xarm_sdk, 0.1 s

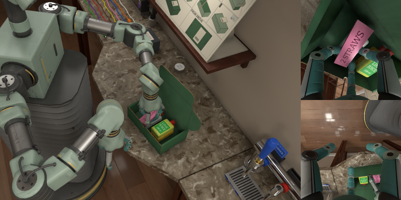R 402 -305 140, 0 0 -100, -1 100 0, 87, tips 0 -52 147, 45 26 147, -44 26 147. L 520 -59 47, 6 -1 -100, 92 40 5, 46, tips 0 30 146, 31 -19 146, -24 -12 145. Base. Camera 529 -802 1075, -1 63 -77, 99 10 7
right.set_servo_cartesian([402.1, -304.9, 140.2, -179.8, -0.1, -179.4])
right.set_gripper_position(522)
right.move_thumb(0.0, -52.1, 147.1)
right.move_index(44.7, 25.5, 146.6)
right.move_middle(-44.4, 26.0, 146.8)
left.set_servo_cartesian([520.4, -59.0, 47.3, 177.3, 1.9, 113.5])
left.set_gripper_position(275)
left.move_thumb(0.0, 29.7, 146.2)
left.move_index(30.9, -18.9, 146.4)
left.move_middle(-24.3, -11.8, 144.6)
base.move(0.0, 0.0, 0.0)

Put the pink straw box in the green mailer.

right.set_servo_cartesian([402.2, -304.9, 140.1, -179.8, -0.2, -179.5])
right.set_gripper_position(524)
right.move_thumb(0.0, -51.9, 147.1)
right.move_index(45.0, 25.6, 146.6)
right.move_middle(-44.7, 26.3, 146.8)
left.set_servo_cartesian([520.4, -59.1, 46.8, 177.1, 1.9, 113.4])
left.set_gripper_position(188)
left.move_thumb(0.0, 28.7, 146.2)
left.move_index(28.0, -16.9, 146.4)
left.move_middle(-23.2, -12.9, 144.6)
base.move(0.1, -0.1, 0.0)
